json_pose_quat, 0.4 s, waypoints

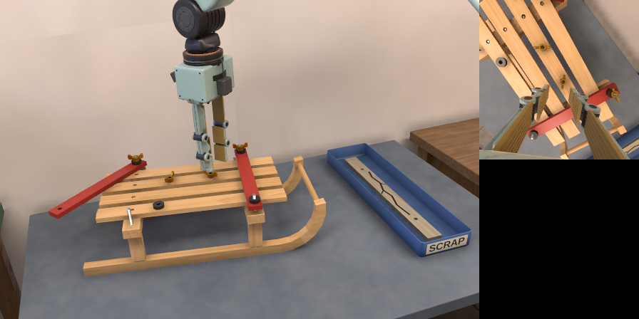R 798 208 214, -2 0 -100, 35 -94 -1, 48. Base. Camera -97 773 764, 72 -52 -47, -61 -79 -5
{"arm": {"position": [0.798, 0.208, 0.214], "rotation": [0.002, -0.984, -0.179, 0.009], "gripper": 0.048}, "base": [0.000, 0.000, 0.000]}

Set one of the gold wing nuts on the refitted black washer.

{"arm": {"position": [0.820, 0.207, 0.208], "rotation": [0.000, -0.984, -0.178, 0.000]}, "base": [0.000, 0.000, 0.001]}
